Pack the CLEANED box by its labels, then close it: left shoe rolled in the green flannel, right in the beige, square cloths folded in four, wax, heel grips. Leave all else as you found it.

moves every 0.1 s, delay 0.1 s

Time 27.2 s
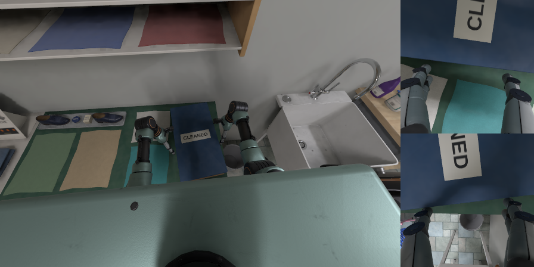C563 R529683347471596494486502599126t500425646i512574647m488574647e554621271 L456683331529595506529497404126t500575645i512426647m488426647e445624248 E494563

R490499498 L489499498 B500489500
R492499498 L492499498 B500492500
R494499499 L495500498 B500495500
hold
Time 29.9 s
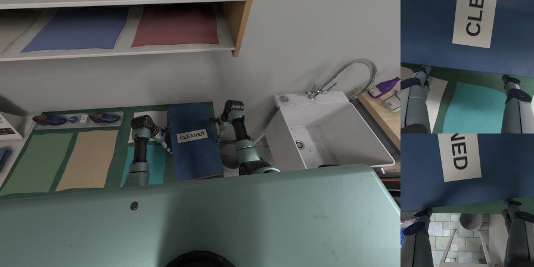C563 R524680347471596494486502599126t500425646i512574647m488574647e551621271 L453681331529595506528497404126t500575645i512426647m488426647e444624248 E494563

R499488499t500499500 L501488500
R499488499 L502488499
R499488499 L502488500
R499488499 L501488499
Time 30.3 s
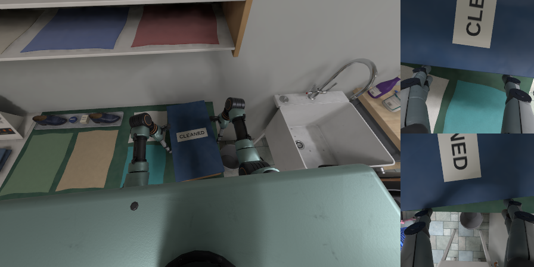C563 R524676347471596494486502599126t500425646i512574647m488574647e550621271 L453676331529596506528497404126t500575645i512426647m488426647e444624248 E494563

R498489499 L501488499
R498488499 L501488499
R499490499t500500499 L501490500
R499492499 L502493500
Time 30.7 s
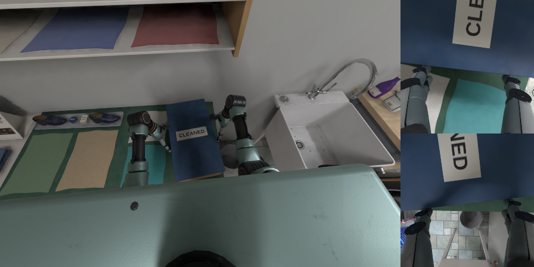C563 R524672347471596494486502599126t500425646i512574647m488574647e550621271 L453672331529596506528497404126t500575645i512426647m488426647e444624249 E494563

L502495500
hold
L501498499
Rt500499500 L501499499
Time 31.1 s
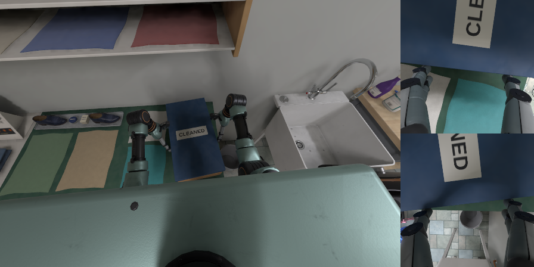C563 R524671347471596494486502599126t500425645i512574647m488574647e550621271 L453671331529595506528497404126t500575645i512426647m488426647e444624249 E494563

hold
B500501500
B500502500
B500504500
B500506500
B500507500
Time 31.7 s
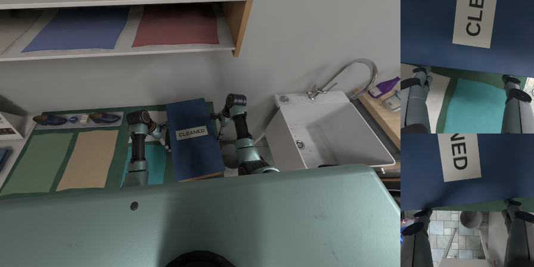C563 R524671347471596494486502599126t500425645i512574647m488574647e550621271 L453671331529596506528497404126t500575645i512426647m488426647e444624249 E494563

Ri500501500 B500509500
B500509500
B500510500
B500511500
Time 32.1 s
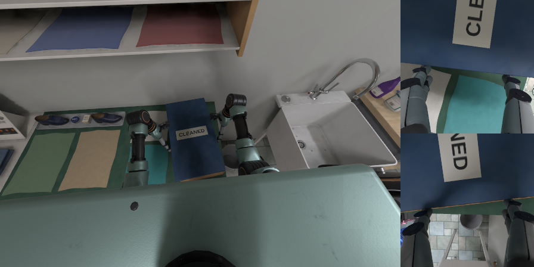C563 R524671347471596494486502599126t500425645i512574647m488574647e550621271 L453671331529596506528497404126t500575645i512426647m488426647e444624249 E494563

Lt500499500 B500511500
B500511500
Ri500500499 B500510500
Rt500499500 B500510500
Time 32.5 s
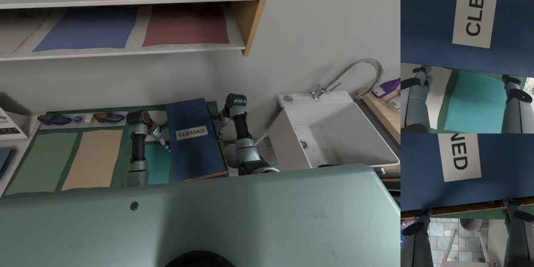C563 R524671347471596494486502599126t500425645i512574647m488574647e550621271 L453671331529595506528497404126t500575645i512426647m488426647e444624249 E494563

B500508500
B500507500
Ri500501500 B500506500
Lt500500501 B500505500
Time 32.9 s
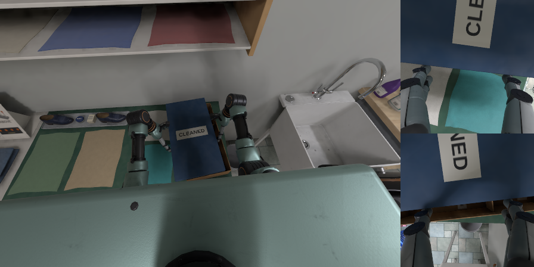C563 R524671347471596494486502599126t500425646i512574646m488574647e550621271 L454671331529595506528497404126t500575645i512426647m488426647e445624249 E494563

hold
hold
B500501500
B500503500
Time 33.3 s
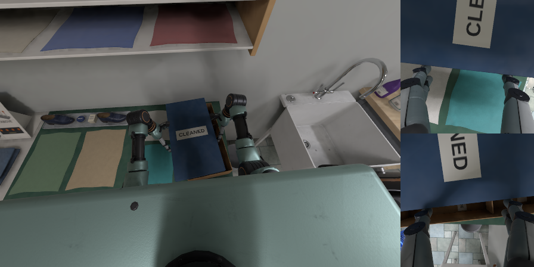C563 R524671347471596494486502599126t500425646i512574646m488574647e550621271 L454671331529595506528497404126t500575646i512426647m488426647e445624249 E494563

B500504500
B500506500
Rt500500499 B500507500
Lt500499499 B500509500
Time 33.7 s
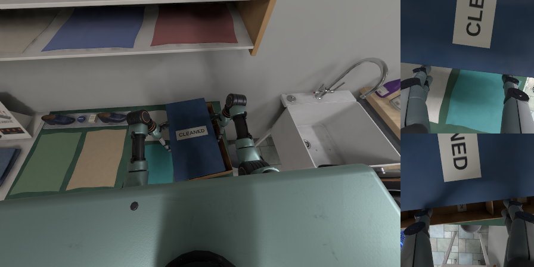C563 R524671347471596494486502599126t500425646i512574646m488574647e550621271 L453671331529596506528497404126t500575646i512426647m488426647e444624249 E494563

B500510500
B500510500
Rt500499500 B500510500
B500511500
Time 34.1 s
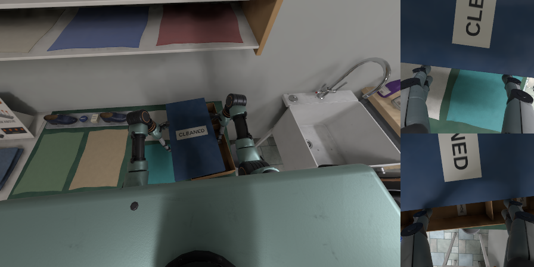C563 R524671347471596494486502599126t500425645i512574646m488574647e550621271 L453671331529595506528497404126t500575645i512426647m488426647e444624249 E494563

B500511500
Rt500500501 B500510500
Lt500500501 B500509500
Ri500500501 B500508500
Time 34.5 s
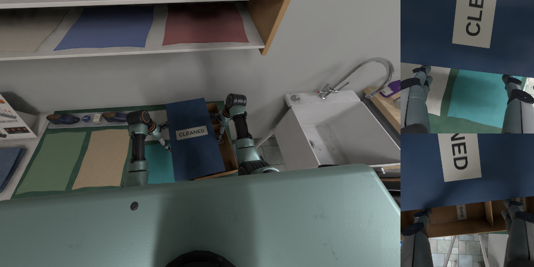C563 R524671347471596494486502599126t500425645i512574646m488574647e550621271 L453671331529595506528497404126t500575645i512426647m488426647e445624249 E494563

Rt500499500 B500507500
B500506500
Rt500499499 B500505500
hold
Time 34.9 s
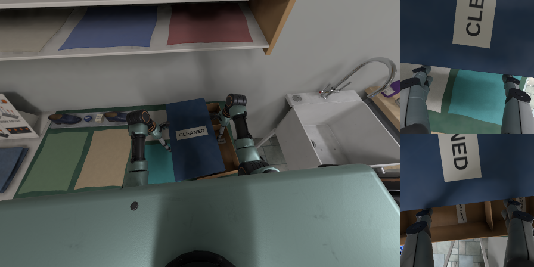C563 R524671347471596494486502599126t500425646i512574647m488574647e550621271 L453671331529595506528497404126t500575646i512426647m488426647e444624249 E494563

Ri500500499
Rt500499499 B500501500
B500503500
B500505500
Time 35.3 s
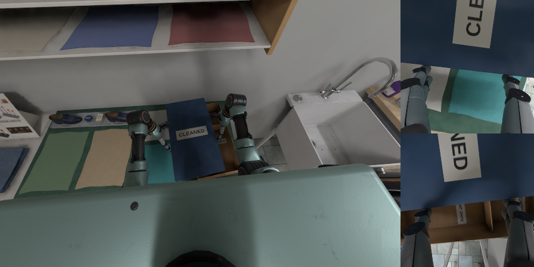C563 R524671347471596494486502599126t500425645i512574647m488574647e550621271 L453671331529595506528497404126t500575646i512426647m488426647e444624249 E494563

B500506500
B500507500
B500509500
B500510500
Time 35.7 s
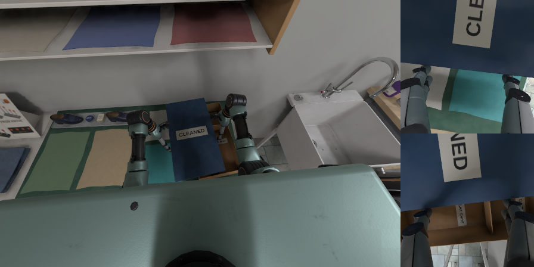C563 R524671347471596494486502599126t500425645i512574647m488574647e550621271 L453671331529596506528497404126t500575646i512426647m488426647e444624249 E494563

B500510500
Lt500500499 B500510500
B500511500
B500511500
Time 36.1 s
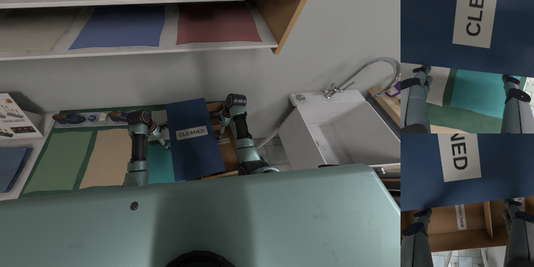C563 R524671347471596494486502599126t500425645i512574647m488574647e550621271 L453671331529595506528497404126t500575646i512426647m488426647e444624249 E494563

B500510500
B500509500
Lt500500501 B500508500
B500507500
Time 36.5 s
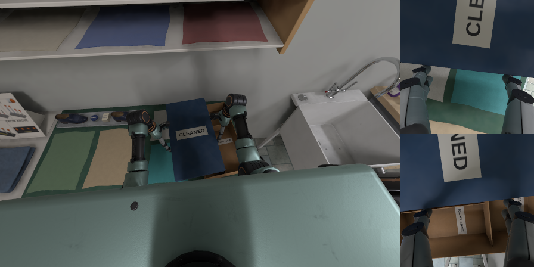C563 R524671347471596494486502599126t500425645i512574647m488574647e550621271 L454671331529595506528497404126t500575645i512426647m488426647e445624249 E494563

B500506500
Rt500500501 B500504500
Lt500499500
B500501500
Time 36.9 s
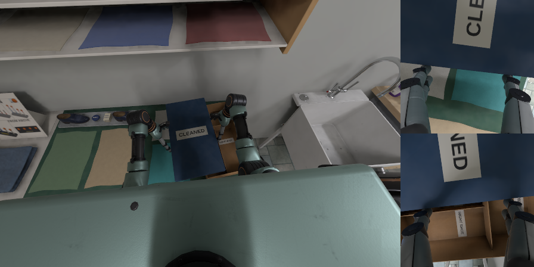C563 R524671347471596494486502599126t500425645i512574647m488574647e550621271 L453671331529595506528497404126t500575646i512426647m488426647e445624249 E494563

B500502500
B500503500
Rt500500499 B500505500
B500506500
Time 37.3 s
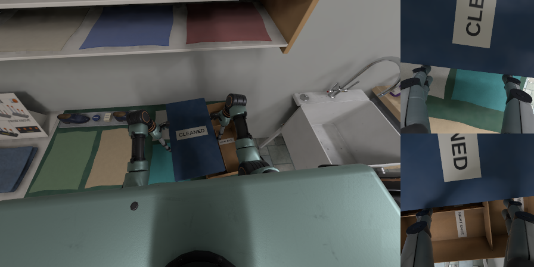C563 R524671347471596494486502599126t500425646i512574647m488574647e550621271 L453671331529596506528497404126t500575645i512426647m488426647e444624249 E494563

B500508500
B500509500
B500510500
B500510500
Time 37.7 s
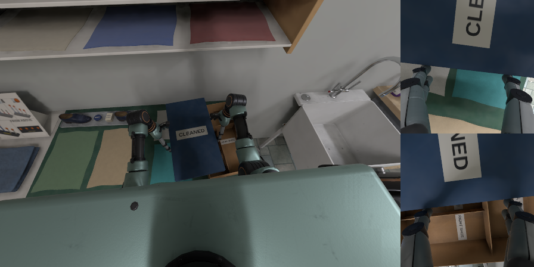C563 R524671347471596494486502599126t500425645i512574646m488574647e550621271 L453671331529596506528497404126t500575645i512426647m488426647e444624249 E494563

Rt500499500 B500511500
B500511500
B500511500
B500510500
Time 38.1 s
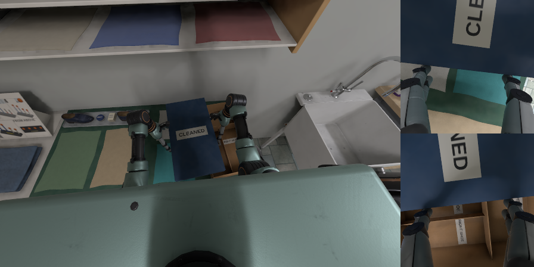C563 R524671347471596494486502599126t500425645i512574646m488574647e550621271 L453671331529596506528497404126t500575645i512426647m488426647e444624249 E494563

B500509500
B500508500
B500507500
B500505500
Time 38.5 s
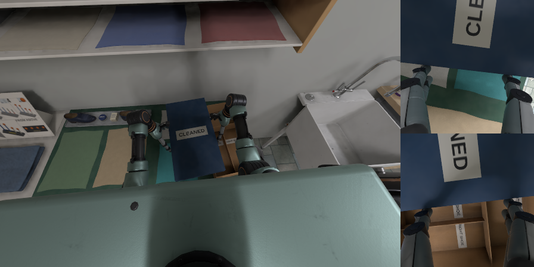C563 R524671347471596494486502599126t500425646i512574646m488574647e550621271 L454671331529595506528497404126t500575645i512426647m488426647e445624249 E494563

B500503500
hold
B500501500
B500502500
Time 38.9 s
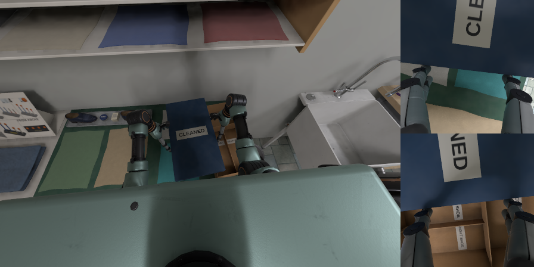C563 R524671347471596494486502599126t500425646i512574646m488574647e550621271 L453671331529595506528497404126t500575645i512426647m488426647e445624249 E494563

B500504500
B500505500
Lt500500501 B500507500
Rt500500499 B500508500
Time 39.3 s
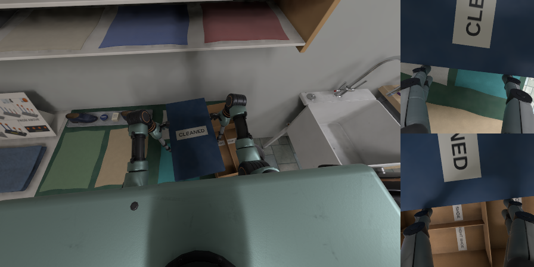C563 R524671347471596494486502599126t500425646i512574646m488574647e550621271 L453671331529596506528497404126t500575645i512426647m488426647e444624249 E494563

B500509500
Ri500500501 B500510500
Rt500499500 B500511500
Lt500500499 B500511500
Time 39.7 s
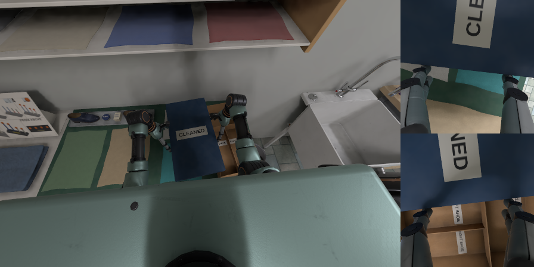C563 R524671347471596494486502599126t500425645i512574646m488574647e550621271 L453671331529595506528497404126t500575646i512426647m488426647e444624249 E494563

B500510500
B500510500
B500510500
Ri500500499 B500510500
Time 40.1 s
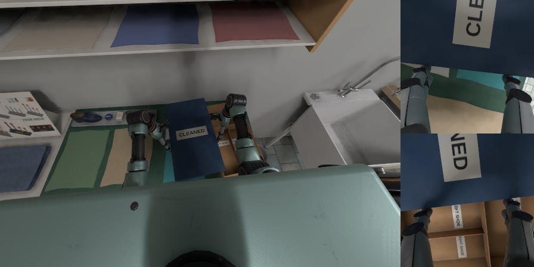C563 R524671347471596494486502599126t500425645i512574647m488574647e550621271 L453671331529595506528497404126t500575645i512426647m488426647e445624249 E494563

B500508500
B500507500
Ri500501499 B500505500
hold
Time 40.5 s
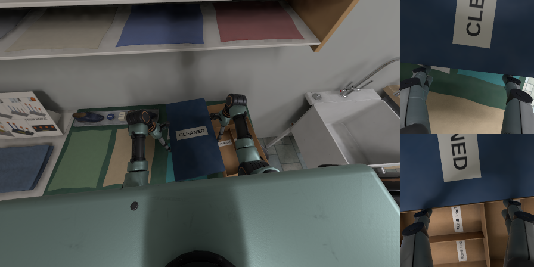C563 R524671347471596494486502599126t500425645i512574647m488574647e550621271 L454671331529595506528497404126t500575645i512426647m488426647e445624249 E494563

B500501500
hold
B500501500
hold
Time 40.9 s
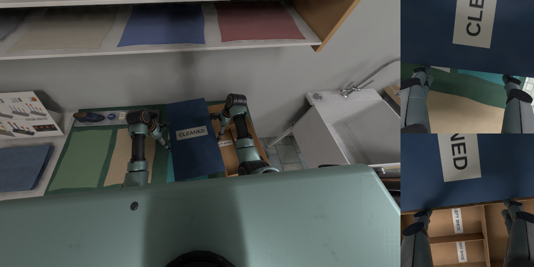C563 R524671347471596494486502599126t500425645i512574646m488574647e550621271 L453671331529595506528497404126t500575645i512426647m488426647e444624249 E494563

Ri500501500
Rt500501500
Lt500499501
hold
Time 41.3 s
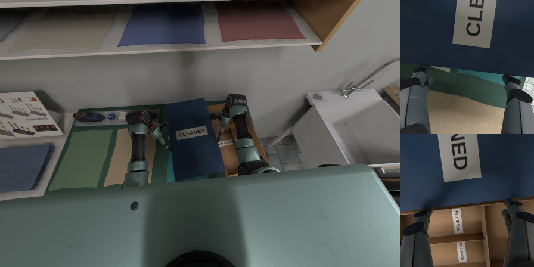C563 R524671347471596494486502599126t500425645i512574646m488574647e550621271 L453671331529595506528497404126t500575645i512426647m488426647e445624249 E494563

Rt500500501
Rt500501501
hold
hold
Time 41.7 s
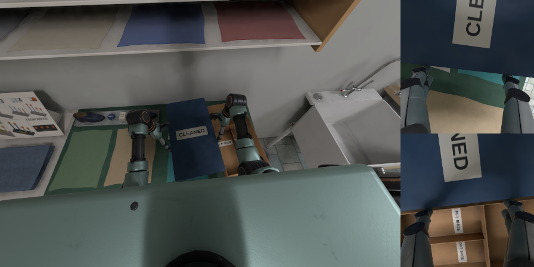C563 R524671347471596494486502599126t500426646i512575646m488574647e550621271 L453671331529596506528497404126t500575646i512426647m488426647e444624249 E494563

Ri500499501
Lt500500499 B500501502
B501502504
Rt500499500i500499500 B502504507
Li500501501 B503505510
